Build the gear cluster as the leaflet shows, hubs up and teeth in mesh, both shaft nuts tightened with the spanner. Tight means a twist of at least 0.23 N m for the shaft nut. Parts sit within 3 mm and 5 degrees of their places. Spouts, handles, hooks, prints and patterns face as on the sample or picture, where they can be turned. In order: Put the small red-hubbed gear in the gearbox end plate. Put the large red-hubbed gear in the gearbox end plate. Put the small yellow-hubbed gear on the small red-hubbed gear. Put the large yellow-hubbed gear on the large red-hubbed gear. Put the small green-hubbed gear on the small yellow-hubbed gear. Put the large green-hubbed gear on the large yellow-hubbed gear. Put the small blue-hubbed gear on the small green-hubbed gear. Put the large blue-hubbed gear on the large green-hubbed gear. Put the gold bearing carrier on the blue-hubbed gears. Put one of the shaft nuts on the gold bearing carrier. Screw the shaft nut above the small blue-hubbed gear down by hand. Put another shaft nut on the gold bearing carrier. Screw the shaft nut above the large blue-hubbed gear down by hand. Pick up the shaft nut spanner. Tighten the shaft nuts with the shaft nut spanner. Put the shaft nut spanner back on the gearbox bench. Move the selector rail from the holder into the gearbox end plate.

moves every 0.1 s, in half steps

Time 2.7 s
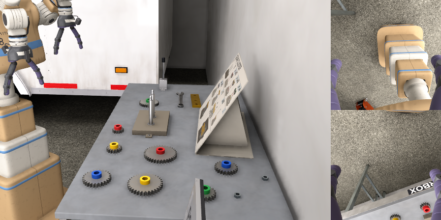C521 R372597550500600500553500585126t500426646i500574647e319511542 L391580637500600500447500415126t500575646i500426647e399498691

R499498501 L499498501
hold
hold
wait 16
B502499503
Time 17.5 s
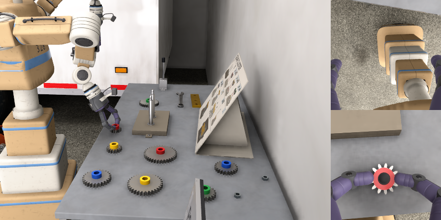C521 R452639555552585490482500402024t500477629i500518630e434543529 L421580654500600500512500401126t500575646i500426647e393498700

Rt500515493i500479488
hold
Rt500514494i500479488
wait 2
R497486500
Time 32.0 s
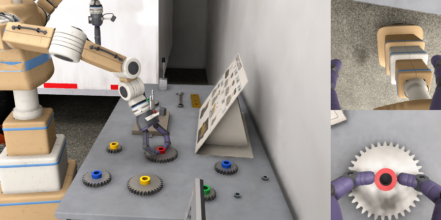C521 R496640507544585471445500417028t500477630i500522630e426550504 L421580653500600500512500401126t500575646i500426647e393498700

Ri500495500
Ri500496501
Rt500503500i500497499
Rt500508497i500489495
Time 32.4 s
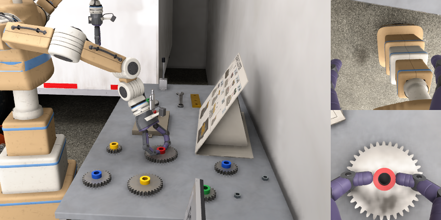C521 R496640507544585471445500417026t500476629i500519630e426550504 L421580653500600500512500401126t500575646i500426647e393498700

Rt500513495i500482490
Rt500513495i500480489
Rt500513495i500479489
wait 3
R497488503
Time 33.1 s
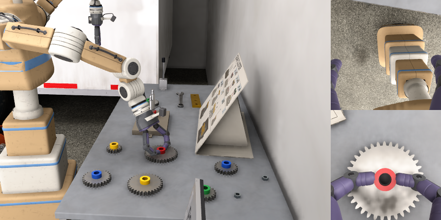C521 R496640507544585471445500417023t500479629i500519630e426550504 L421580653500600500512500401126t500575646i500426647e393498700

R496472504499498499500
R496444510500490497500
R494416519501482499500t500515492i500478487
R488408536500472500500t500510496i500487494
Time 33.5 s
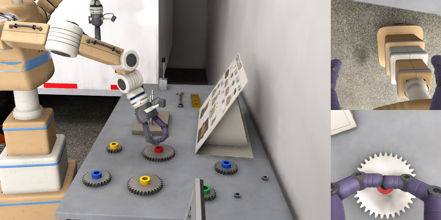C521 R496631509547585474451501413000t500489625i500503622e424544500 L421580653500600500512500401126t500575646i500426647e393498701

R488408554499466501500t500507499i500492499
R490428554499472501500t500499505i500503508
R494464530500486500500t500501504i500501506
Rt500503502
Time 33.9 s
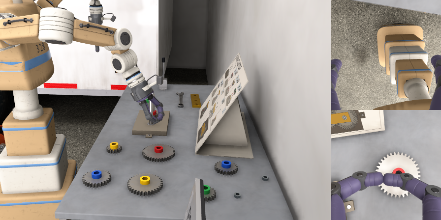C521 R494617518551584483467500405000t500489630i500504629e421536498 L421580653500600500512500401126t500575646i500426647e393498700

Rt500505500
Rt500505500
R496496502t500500503i500504504
Rt500484512i500521514
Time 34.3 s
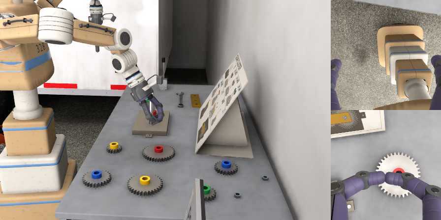C521 R494617518551584483468500405000t500492632i500506632e421536497 L421580653500600500512500401126t500575646i500426647e393498700

Rt500459518i500543519
Rt500445512i500558511
Rt500456502i500548501
Ri500528496
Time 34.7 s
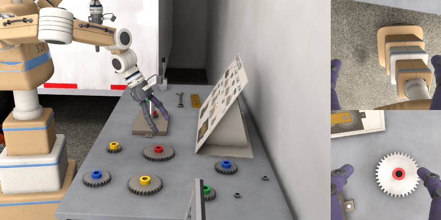C521 R494617518551584483467500405108t500437649i500562650e421536497 L421580653500600500512500401126t500575646i500426647e393498700

Rt500488497
Rt500495499
Rt500497499
Rt500501500i500498500
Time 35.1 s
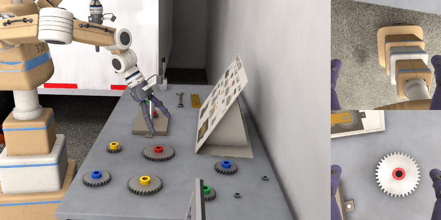C521 R494617518551584483467500405126t500426646i500573647e421536497 L421580653500600500512500401126t500575646i500426647e393498700

R496506493500504500500t500512500i500488500
R492522482500508500500
R491540472500514500500t500510499i500490499
R490554466500520500500t500506499i500490499
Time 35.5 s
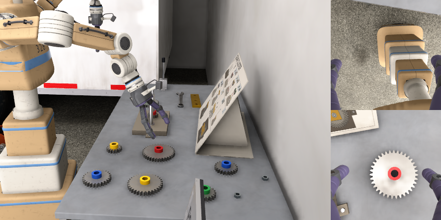C521 R493622514549585480462500407106t500439646i500561647e421539497 L421580653500600500512500401126t500575646i500426647e393498700

R492554473500518500500t500505500i500489500
R494540489500510500500t500505500i500488500
R496522499t500506500i500488500
R496506502t500508500i500488500
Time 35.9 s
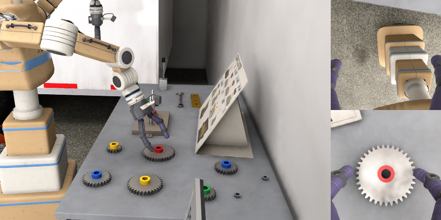C521 R493631510547585476454500411084t500446646i500547647e422544498 L421580653500600500512500401126t500575646i500426647e393498700

Rt500508500i500488500
Rt500508500i500488500
Rt500508500i500490500
Rt500508500i500495500
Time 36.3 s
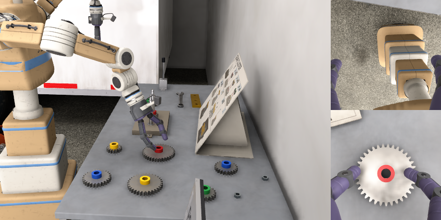C521 R492632510547585476454500411060t500456646i500533647e422544498 L421580653500600500512500401126t500575646i500426647e393498700

Rt500509500i500496500
Rt500511500i500498500
Rt500504499i500491498
Rt500501500i500499500
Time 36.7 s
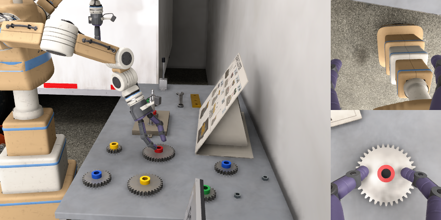C521 R492632510547585476454500411044t500467646i500528646e422544498 L421580653500600500512500401126t500575646i500426647e393498700

Rt500505499i500495499
Rt500501500i500503501
R497500500t500505500i500496500
R496512499t500504501i500496501
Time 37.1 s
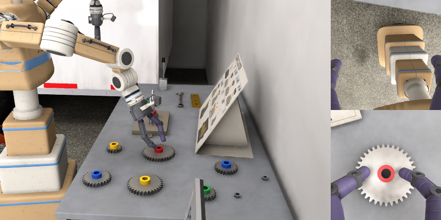C521 R492632510547585476454500411040t500469646i500526646e422544498 L421580653500600500512500401126t500575646i500426647e393498700

R494520497
R494522497499500501500t500505500i500495500
R496514499t500506500i500495500
R496506502t500506500i500495500
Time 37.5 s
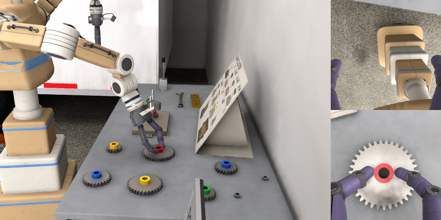C521 R492636510547585476454500411028t500476646i500520647e423547498 L421580653500600500512500401126t500575646i500426647e393498700

Rt500499500i500495500
Rt500503499i500496499
Rt500513495i500483493
Rt500523491i500472486
Rt500525490i500467483
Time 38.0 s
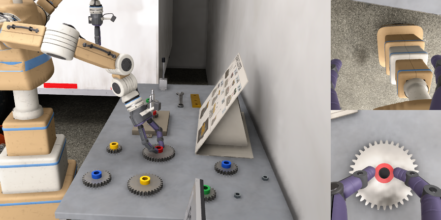C521 R492636510547585476454500411023t500477646i500517646e422547498 L421580653500600500512500401126t500575646i500426647e393498700

Ri500468483
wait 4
R494498500
R494496500
R494492500
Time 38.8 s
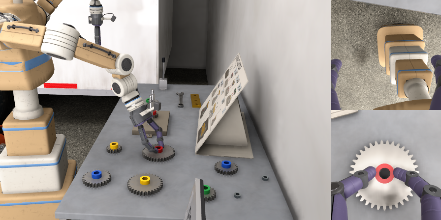C521 R492636510547585476454500411022t500478645i500517646e422547498 L421580653500600500512500401126t500575646i500426647e393498700

R496488502
R497482500t500520492i500471486
R499476501t500522491i500469484
R499470504t500523490i500468483
